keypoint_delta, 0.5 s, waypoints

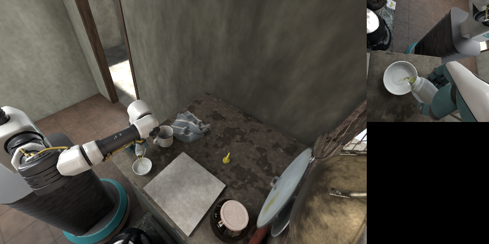R -168 629 424, 32 94 15, -92 34 -21, 38, tips 15 19 124, 21 71 126, 4 73 126, -12 73 122, -28 68 109. Camera 707, 3 72 69, 100 -4 0

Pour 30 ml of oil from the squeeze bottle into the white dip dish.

R500497493486503511513494519t500515497i500492499m500495499r499497499l500500500
